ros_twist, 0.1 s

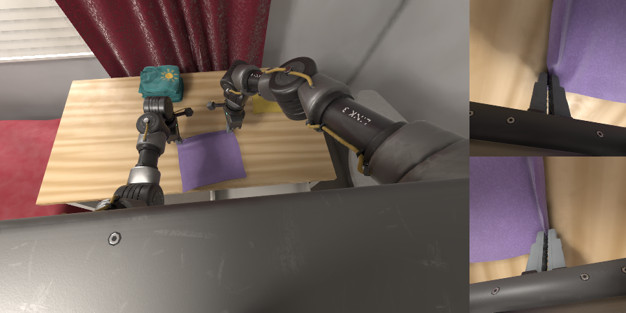R 566 -24 867, -7 17 -98, 99 15 -5, 4. L 534 187 865, -4 -6 -100, -99 -15 5, 5. Base. Camera 108 -6 1616, 40 -4 -91, -9 -100 0

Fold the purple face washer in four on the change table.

right_twist: {linear: {x: 0.001, y: 0.006, z: 0.031}, angular: {x: 0.00, y: 0.00, z: 0.00}}
right_gripper: {position: 0.000}
left_twist: {linear: {x: 0.004, y: -0.002, z: 0.020}, angular: {x: 0.00, y: 0.00, z: 0.00}}
left_gripper: {position: 0.006}
cmd_vel: {linear: {x: 0.000, y: 0.000}, angular: {z: 0.00}}
